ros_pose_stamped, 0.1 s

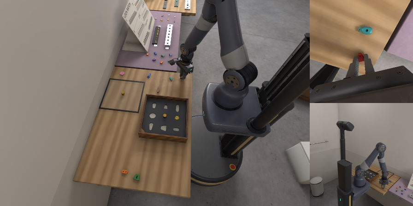R 289 -206 23, 0 0 -100, 60 -80 0, 18. Base. Camera 382 596 871, 6 -56 -83, -99 -12 1
pose: {position: {x: 0.2895, y: -0.2062, z: 0.0234}, orientation: {x: -0.948, y: -0.318, z: 0.000, w: 0.001}}
gripper: {position: 0.0179}
base: {forward: 0.0000, left: 0.0000, turn_left: 0.000}

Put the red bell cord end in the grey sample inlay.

pose: {position: {x: 0.2934, y: -0.1951, z: 0.0580}, orientation: {x: -0.962, y: -0.273, z: 0.000, w: 0.001}}
gripper: {position: 0.0120}
base: {forward: 0.0001, left: 0.0001, turn_left: 0.000}
